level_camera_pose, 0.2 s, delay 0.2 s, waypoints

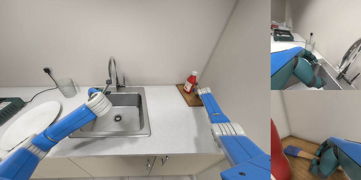R 568 558 629, -5 80 60, 100 0 7, 4, tips 18 34 106, 18 61 108, 6 45 65. L -189 347 432, 22 54 81, 97 0 -26, 57, tips 15 -11 124, 21 -82 125, 4 -83 125. Base. Head -3 38. Camera 1479, 0 62 79, 100 0 0
R642640407495580560600500507004t500500500i500500500m500500500 L453587358522554581597500474057t500500500i500500500m500500500 B500500500 E500500

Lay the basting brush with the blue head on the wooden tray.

R642640407495580560600500507010t500495501i500505500m500500499 L453587358522555581597500474056i499499500 E498499
